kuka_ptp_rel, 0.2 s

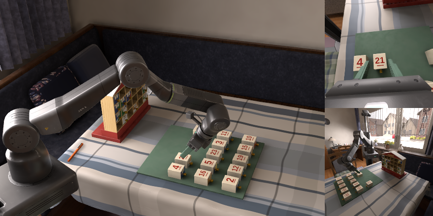R joints 32 74 41 21 93 -146, 576 -296 85, -20 55 -81, 94 33 0, 55. Torso joints 499. Base. Camera -463 -1225 1134, 60 61 -52, 69 -72 -5

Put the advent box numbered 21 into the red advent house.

PTP_REL {A1 0.06, A2 0.51, A3 -0.08, A4 -0.03, A5 -0.38, A6 -0.21}
